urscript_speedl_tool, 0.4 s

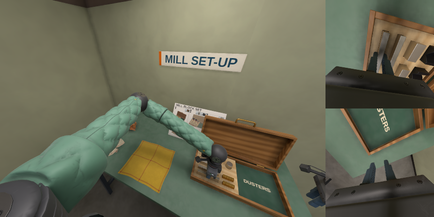R 643 589 185, 0 100 0, 61 0 79, 26. L 274 697 343, 0 100 0, 42 0 91, 14. Base. Head 22 32. Camera 1610, 0 53 84, 100 1 0

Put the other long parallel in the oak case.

speedl(in_tool([0.000, 0.000, 0.000, 0.00, 0.00, 0.00]), a=5) # right
rq_move(195) # right
speedl(in_tool([-0.001, 0.000, 0.012, 0.00, 0.00, 0.00]), a=5) # left
rq_move(255) # left
set_base([0.000, 0.000, 0.000])
set_head([0.00, 0.00])
